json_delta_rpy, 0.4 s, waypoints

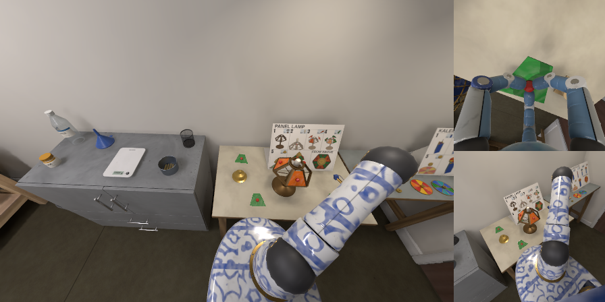R 365 -421 47, 3 6 -100, -7 -100 -6, 13, tips 0 -15 131, 12 7 131, -13 7 131. Base. Camera 18 154 833, 66 2 -75, 3 -100 0

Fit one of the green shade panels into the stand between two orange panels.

{"arm": {"position": {"x": 19.1, "y": 59.0, "z": 70.8}, "rotation": {"roll": 12.3, "pitch": -17.8, "yaw": 20.7}, "grip": 0.00, "thumb": {"thumb_x": 0.0, "thumb_y": 7.2, "thumb_z": -5.1}, "index": {"index_x": -10.9, "index_y": -6.0, "index_z": -7.2}, "middle": {"middle_x": 11.2, "middle_y": -6.1, "middle_z": -8.0}}, "base": {"forward": 0.0, "left": 0.2, "turn_left": 0.0}}
